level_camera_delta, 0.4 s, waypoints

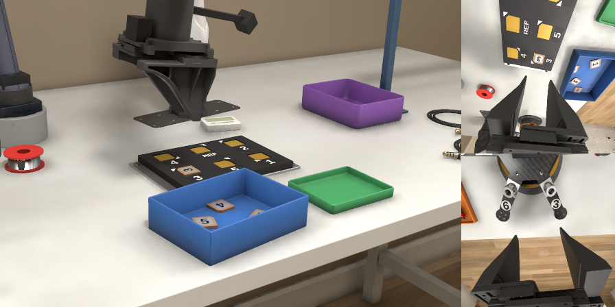R -273 238 489, 1 100 5, 71 -4 70, 75. L -46 250 828, -11 99 -7, 56 0 -83, 40. Camera 354, 1 35 94, 100 -3 0

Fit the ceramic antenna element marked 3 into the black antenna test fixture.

done
